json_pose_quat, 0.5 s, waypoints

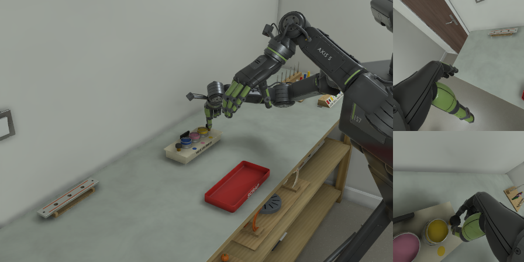R 398 -609 73, 0 -1 -100, -26 -97 1, 10, tips 14 29 124, 16 66 125, 6 43 72, -10 41 64, -21 40 58. L 535 45 450, 0 0 -100, -100 0 0, 96, tips 15 12 123, 21 -106 124, 4 -106 125, -13 -107 122, -28 -104 102. Base. Camera 964 929 885, -28 -84 -46, -95 31 0
{"right": {"position": [0.398, -0.609, 0.073], "rotation": [0.007, 0.992, -0.130, 0.000], "gripper": 0.010, "thumb": [0.014, 0.029, 0.124], "index": [0.016, 0.066, 0.125], "middle": [0.006, 0.043, 0.072], "ring": [-0.010, 0.041, 0.064], "little": [-0.021, 0.040, 0.058]}, "left": {"position": [0.535, 0.045, 0.450], "rotation": [0.000, 0.707, -0.707, -0.001], "gripper": 0.096, "thumb": [0.015, 0.012, 0.123], "index": [0.021, -0.106, 0.124], "middle": [0.004, -0.106, 0.125], "ring": [-0.013, -0.107, 0.122], "little": [-0.028, -0.104, 0.102]}, "base": [0.000, 0.000, 0.000]}

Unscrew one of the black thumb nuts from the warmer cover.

{"right": {"position": [0.397, -0.609, 0.072], "rotation": [0.005, 0.938, 0.347, -0.003], "gripper": 0.000, "thumb": [0.016, 0.039, 0.121], "index": [0.017, 0.054, 0.122], "middle": [0.006, 0.043, 0.066], "ring": [-0.010, 0.041, 0.058], "little": [-0.021, 0.040, 0.053]}, "left": {"position": [0.533, 0.044, 0.451]}}
